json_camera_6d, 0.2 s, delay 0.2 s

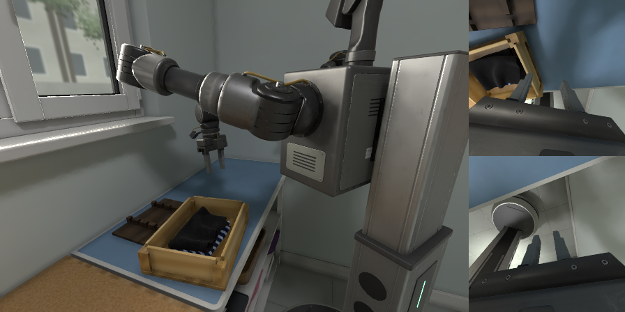R 323 -44 1053, 15 96 23, 46 -27 85, 26. L -70 46 820, 13 97 20, 67 -23 70, 56. Base. Camera 456, -2 -96 -29
{"right": {"position": [0.323, -0.044, 1.053], "rotation": [-0.877, 0.018, 0.480, 0.458, -0.272, 0.846], "gripper": 0.026}, "left": {"position": [-0.070, 0.046, 0.820], "rotation": [-0.729, -0.047, 0.683, 0.673, -0.232, 0.702], "gripper": 0.056}, "base": [0.000, 0.000, 0.000]}

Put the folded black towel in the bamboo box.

{"done": true}
